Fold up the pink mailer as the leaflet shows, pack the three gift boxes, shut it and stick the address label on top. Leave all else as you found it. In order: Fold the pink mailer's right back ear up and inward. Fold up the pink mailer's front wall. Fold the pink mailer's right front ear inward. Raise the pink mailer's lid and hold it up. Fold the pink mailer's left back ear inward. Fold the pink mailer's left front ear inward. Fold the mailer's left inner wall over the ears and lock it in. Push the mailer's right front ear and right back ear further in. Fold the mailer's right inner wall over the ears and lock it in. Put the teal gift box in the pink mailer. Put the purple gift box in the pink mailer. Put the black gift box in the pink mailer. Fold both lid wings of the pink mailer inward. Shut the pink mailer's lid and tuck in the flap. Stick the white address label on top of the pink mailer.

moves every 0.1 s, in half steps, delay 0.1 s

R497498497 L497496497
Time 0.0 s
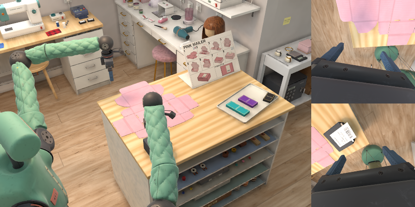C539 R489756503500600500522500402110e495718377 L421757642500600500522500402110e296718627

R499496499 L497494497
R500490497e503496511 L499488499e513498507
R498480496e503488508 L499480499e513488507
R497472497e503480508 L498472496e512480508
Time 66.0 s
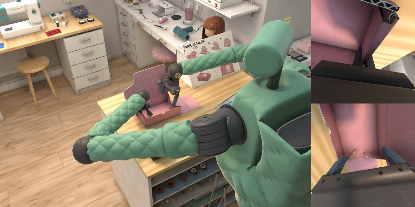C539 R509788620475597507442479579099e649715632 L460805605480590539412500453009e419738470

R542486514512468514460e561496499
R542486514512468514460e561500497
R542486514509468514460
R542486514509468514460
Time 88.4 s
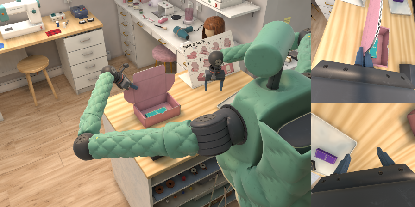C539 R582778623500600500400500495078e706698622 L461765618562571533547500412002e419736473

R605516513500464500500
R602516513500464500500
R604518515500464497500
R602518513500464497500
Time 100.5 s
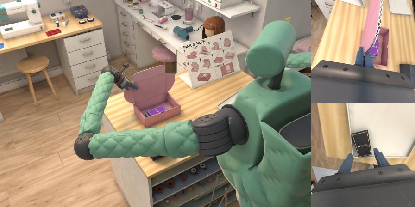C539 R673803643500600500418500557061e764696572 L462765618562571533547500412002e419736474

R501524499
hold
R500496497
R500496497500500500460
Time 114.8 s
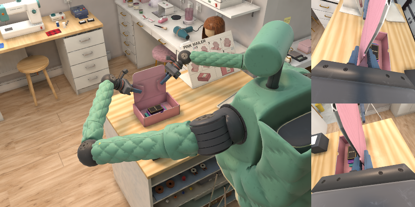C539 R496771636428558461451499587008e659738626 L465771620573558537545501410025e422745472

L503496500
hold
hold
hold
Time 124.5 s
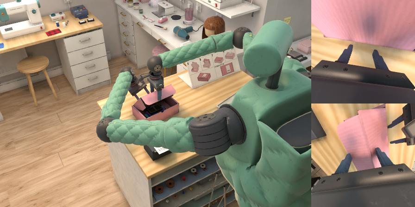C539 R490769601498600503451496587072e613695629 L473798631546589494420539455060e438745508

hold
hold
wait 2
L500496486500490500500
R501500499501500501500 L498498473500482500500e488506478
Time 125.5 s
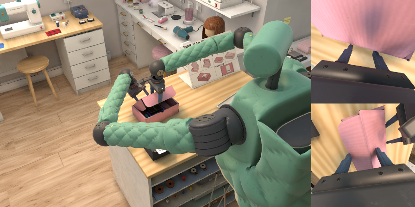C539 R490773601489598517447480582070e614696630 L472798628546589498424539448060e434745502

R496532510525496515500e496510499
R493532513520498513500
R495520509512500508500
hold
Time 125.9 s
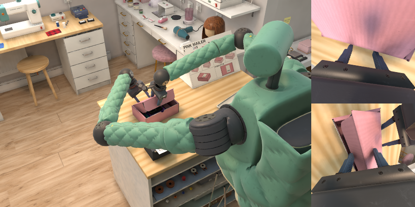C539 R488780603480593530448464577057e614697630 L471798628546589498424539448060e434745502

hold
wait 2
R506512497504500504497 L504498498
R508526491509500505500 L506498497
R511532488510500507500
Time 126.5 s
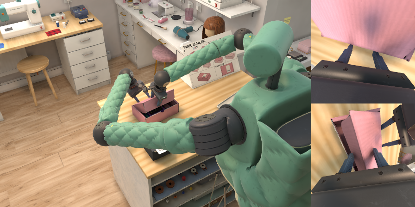C539 R489782603478592533448461576058e614699630 L472798628546589498424539448060e434745502

R511530488506500505526 L504498498
R511520488494500497500 L504498498
R512506487484500488500
R512498484478500485500
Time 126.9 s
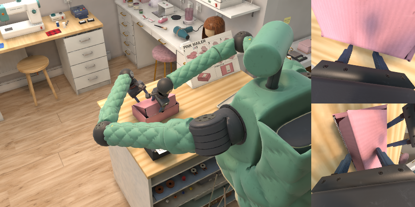C539 R490787601478592533449460576083e615702629 L472799628546589498424539448060e434745502

R512498484480500487500e491504497
R509498487486500492500e491504497
R505500494e494512497
R506514497497500497500
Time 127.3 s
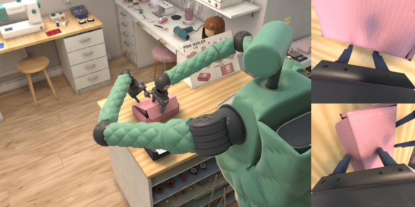C539 R492787598485597521446474580082e615701629 L472799628546589498424539448060e434745502

R507530496496500496500
R505538494493500496500
R505536494494500497500
R506520497
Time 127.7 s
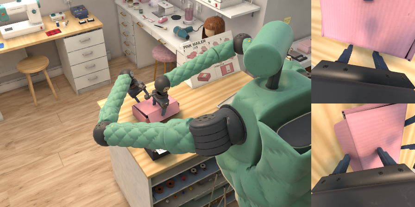C539 R493793597488598518445478581082e614706629 L472799628546589498424539448060e434745502

R506508497499500499500
hold
hold
R507490493487500491494
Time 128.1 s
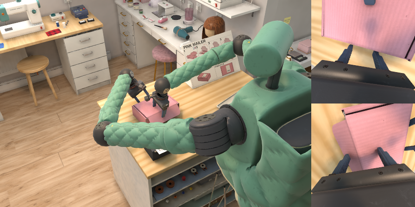C539 R493794597487597518445478581083e614706629 L472799628546589498424539448060e434745502

R511470488475500482500
R507452490473500483500
R503444494480500487500e486484498
R499442504488500492500
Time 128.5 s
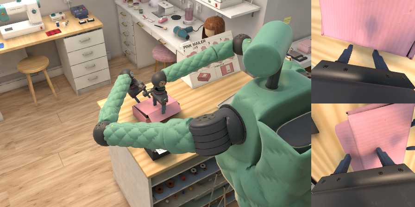C539 R494786596499600502444498583077e613704629 L472799628546589498424539448060e434745502

R496438510
R492442514
R489442520
R488444522
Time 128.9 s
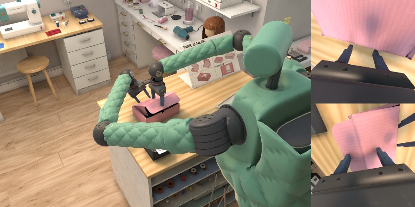C539 R492774599500600500444500583077e613698629 L472799628546589498424539448060e434745502

R487448520e484480496
R493468513
R499486504
hold
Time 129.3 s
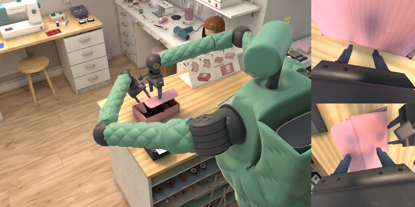C539 R489767602500600500444500583077e612694629 L472799628546589498424539448060e434745502

hold
hold
hold
R504498498
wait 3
R512500484
R520506472501500501500
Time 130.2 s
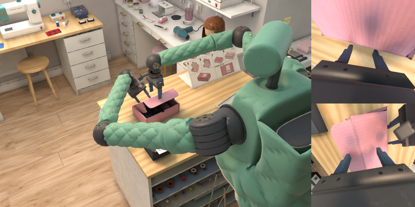C539 R490767602500600500444500583077e612694629 L472799628546589498424539448060e434745502

R519516477512500508500
R514522485520500513500
R510520490525500518500
R505518494527500517500e501500501 Le512502517
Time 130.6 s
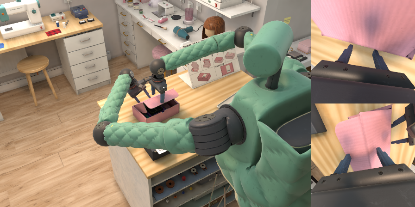C539 R493771597493599510444488582077e615694630 L472799628546589498424539448060e434745502

R501520499529498519500e497502500 Le512502517
R499520501526498519479e496510499 Le512504517
R495524509522500515500
R489526520515500511500
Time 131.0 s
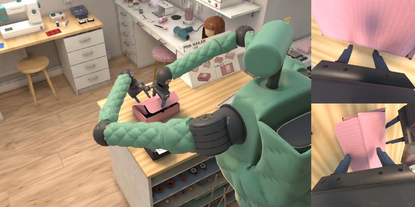C539 R492776598480593530447464577071e615694630 L472799628546589498424539448060e434745502

R487524523507500507500
R488520522
R493510513500500500500
R499500504
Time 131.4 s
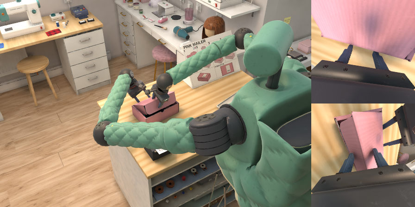C539 R489782602477591534448459575056e615697630 L472799628546589498424539448060e434745502

R501496501
hold
R503500500501500501495
R503510500
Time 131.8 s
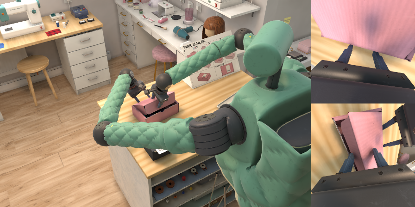C539 R489782602477591534448459575056e615697630 L472799628546589498424539448060e434745502

R504522498501500501500
R504526496506500503500
R505524494507500504500
R504512496
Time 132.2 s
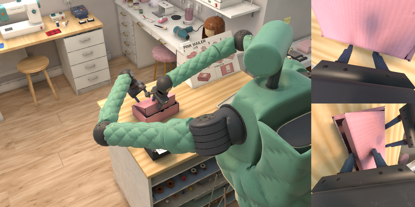C539 R490786601476590536449456574053e614701629 L472799628546589498424539448060e434745502

hold
hold
R505500494490500493500e491502497
R508500488480502487510
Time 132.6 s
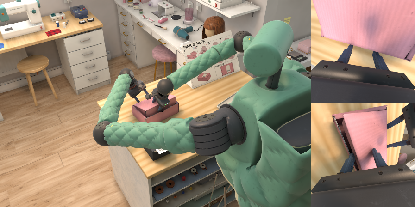C539 R490788601475590536449456574053e614701629 L472799628546589498424539448060e434745502

R509498487478502485500
R509500487481500488519
R511502485484500491500
R512506487488500492510
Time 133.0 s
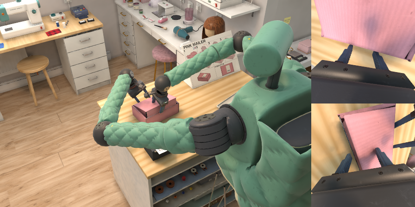C539 R491788599485596523446473580072e614701629 L472799628546589498424539448060e434745502

R510516490493500496500
R507524493496500499500
R505528494497500497500
R504524496
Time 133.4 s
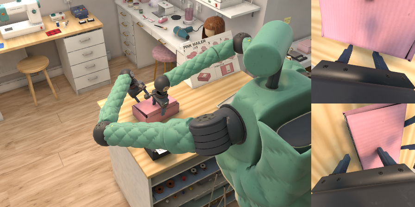C539 R493793597488598518445478581082e613705629 L472799628546589498424539448060e434745502

R503514497
hold
hold
hold
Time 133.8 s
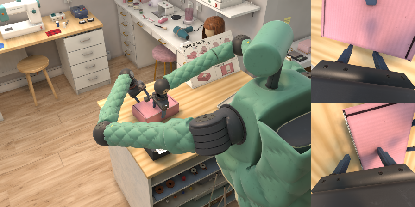C539 R493795597488598518445479581082e613706629 L472799628546589498424539448060e434745502

R508454494499498501500e503480503 L493454513
R514416485500496503460e510454507 L484416526500496500460
R519416463506494511460 L485412519499484504460
R522440436512492519460 L492434503493474507460
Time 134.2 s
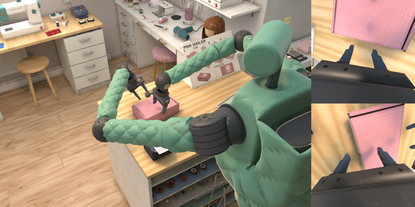C539 R495783593484597519444475579063e616698630 L469786631546589500427538444032e433739504

R520462420515490525472 L495460490492468509467
R520476414517490529500 L498478485492466509500
R520484412517490529500 L501490479492464509500
R520484412517488529500e494520497 L504492479492464509500
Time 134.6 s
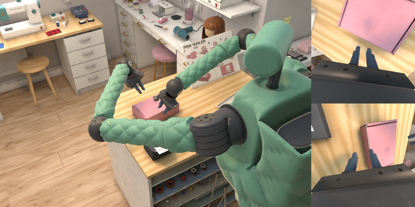C539 R499777574463588528446454570035e618699630 L468780628539592505441529424020e430737500

R521482413517488529500 L502492477493466507500e491494489
R522480411517490529500 L502490477492466506500
R521480410517490529500 L502490477490466507500
R522484409517488529500 L503492476492466509500
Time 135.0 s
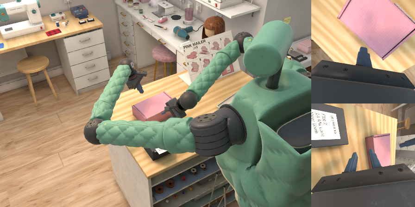C539 R503773558445576534451437561035e616703630 L468779624533594509459522411000e427735496

R521486410518488531500e464546483 L503492476492466509500
R521490407518488531500e453544478 L501492476492464509500
R522498409517490529500e450550475 L501492476492464509500
R524510407517490529500e447562469 L503490476490466507500
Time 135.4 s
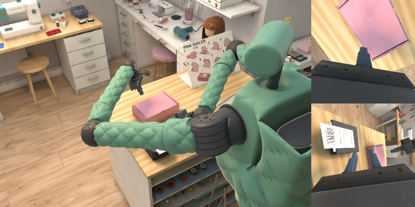C539 R507771536425554537464419546035e603715624 L468778618523597511487514402000e424734490

R524522410517490529500e445568462 L503490476490466507500
R524534413517490529500e445570457 L502490477492464509500
R519544424515490525500e455566458 L501490476490466510500
R511552439512492519500e483580462 L502490474490466510500
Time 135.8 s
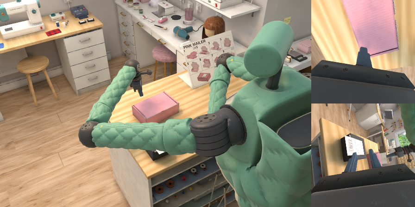C539 R512779517413533536479408533035e590731614 L468776613514599509512507401000e423732489

R496552469508496512500e519580480 L503492476492466509500
R488548495e525548493 L505492477490466507500
R492530503e517516502 L503490476490466507500
L502490474492466509500
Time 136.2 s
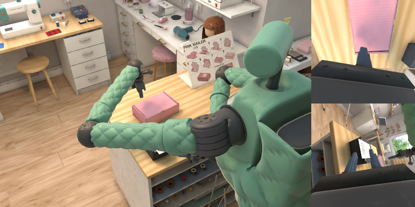C539 R510789514411527536484406530035e592744610 L468775608506600505538502407000e422731487

L502490472492466509500
L502490474493468507500
L502492486495480506500
hold
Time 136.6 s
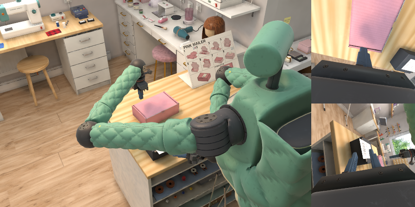C539 R510789513411527536484406530035e592744610 L468774603500600500557500418000e421730487

L503498500
hold
hold
hold
R489502503500498500495
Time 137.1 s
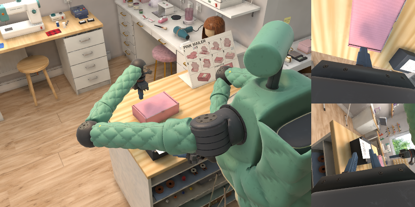C539 R510789514411527536484406530035e592744610 L468774603500600500557500418000e421730487

R473506508
R466508510
R466508510e494488503
R466508510500498500500e493484504
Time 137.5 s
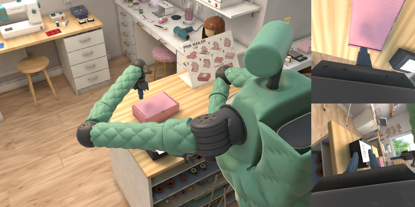C539 R504791515410527535483406530030e590742610 L468774603500600500557500418000e421730487

R471506508500498500470
R483500503
R497492500
hold
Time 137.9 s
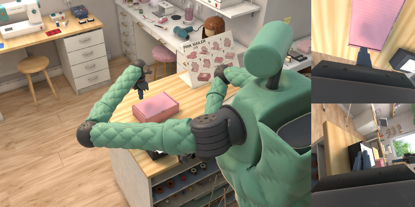C539 R498791517410526535484406529001e589741610 L468774603500600500557500418000e421730487

R503502497
R504496493
R507490487
R512484481
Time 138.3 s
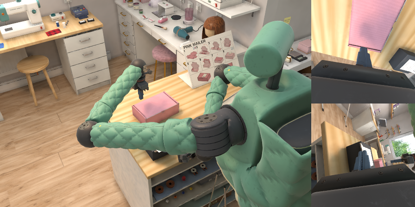C539 R498790517410526535484406529000e589741610 L468774604500600500557500418000e421730487

R514476483e496490502
R509458487e495478506
R508440491e496470510
R507434501e503464517
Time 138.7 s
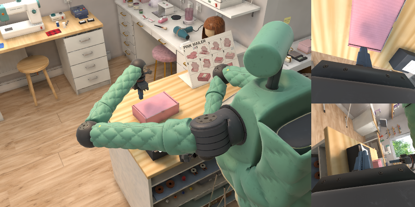C539 R500783514410527534483406530000e587738610 L468774603500600500557500418000e421730487

R506438517e516456526
R500456552500498500500e547444544
R497476585e574434558
R498490602501496501500e590436556
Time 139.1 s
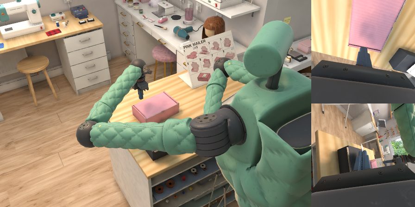C539 R500773521410528534482406530000e595727618 L468774603500600500557500418000e421730487

R497496606e594436555
R496500603500496500500e591442544
R495498602e586446537
R495496602500498500500e583450531
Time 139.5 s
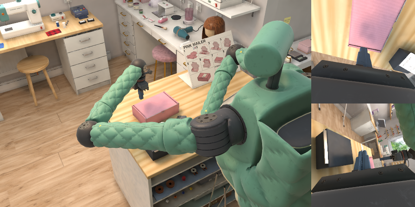C539 R499772545409527531482406529000e613714628 L468774604500600500557500418000e421730487

R494498604500496500500e580452526
R496498603e576454521
R497498606500498500500e571460517
R496500603500496500500e565468512
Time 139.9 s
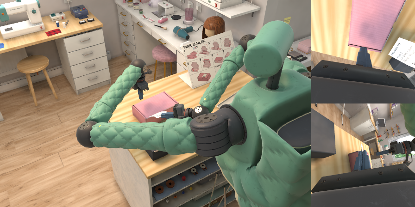C539 R497773568408527529481406529000e630704632 L468774603500600500557500418000e421730487

R496498601e558476508
R496498601500498500500e554480507
R494498604500496500500e548484504
R495498605e544490503
